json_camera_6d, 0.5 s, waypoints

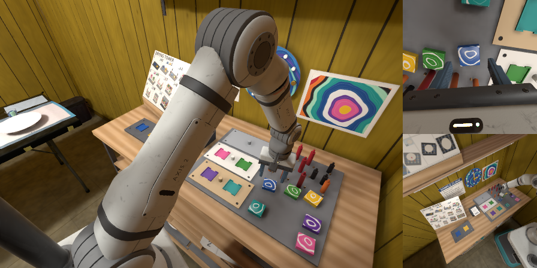R 265 158 720, 5 76 65, -91 -24 35, 65. Camera 660, -4 -78 -63
{"arm": {"position": [0.265, 0.158, 0.720], "rotation": [-0.418, 0.609, -0.674, -0.907, -0.236, 0.349], "gripper": 0.065}}

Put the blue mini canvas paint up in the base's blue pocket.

{"arm": {"position": [0.268, 0.197, 0.752], "rotation": [-0.402, 0.708, -0.580, -0.908, -0.228, 0.350], "gripper": 0.065}}
